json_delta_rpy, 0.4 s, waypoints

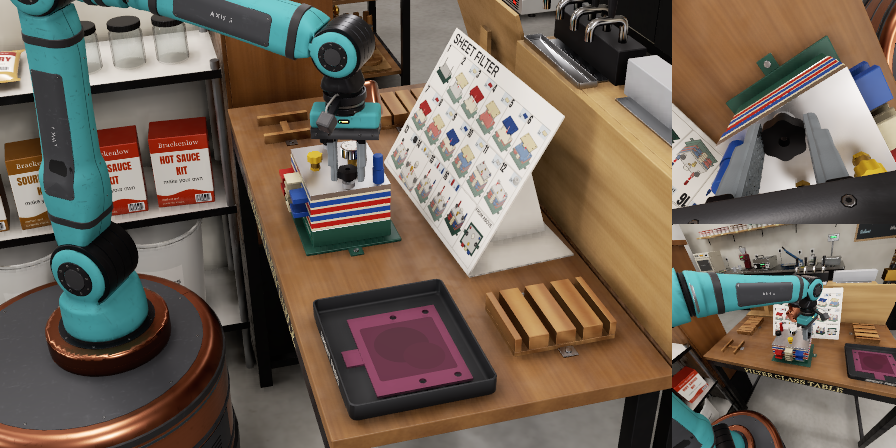R 464 -400 135, 0 0 -100, -86 50 0, 34. Camera -73 -1692 897, 31 79 -52, 92 -39 -4

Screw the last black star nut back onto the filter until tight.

{"arm": {"position": {"x": 0.2, "y": 0.7, "z": -0.3}, "rotation": {"roll": 0.2, "pitch": -0.1, "yaw": -59.1}, "grip": 0.00}}
